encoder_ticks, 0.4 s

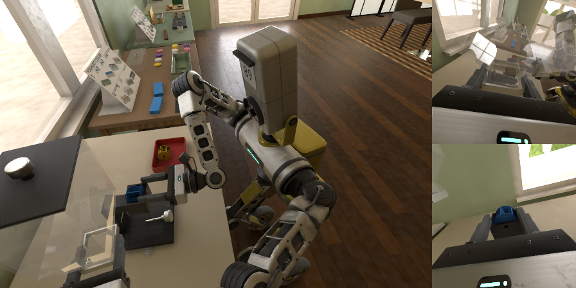R joints 138 -6 -119 113 -126 100 132, 473 1 187, 96 -27 -2, -27 -96 0, 58. L joints 93 25 -43 30 -48 103 -68, 572 165 250, -10 -98 -17, -99 10 0, 66. Torso joints 224. Base. Camera 399 444 700, -25 -69 -68, -92 39 -7
3615,1975,695,3329,618,3189,3547,58,3101,2334,1554,2387,1498,3216,1277,66,224,0,0,2048

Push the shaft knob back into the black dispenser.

3632,1972,802,3366,801,3168,3557,58,3076,2345,1562,2449,1509,3187,1299,56,225,0,0,2048
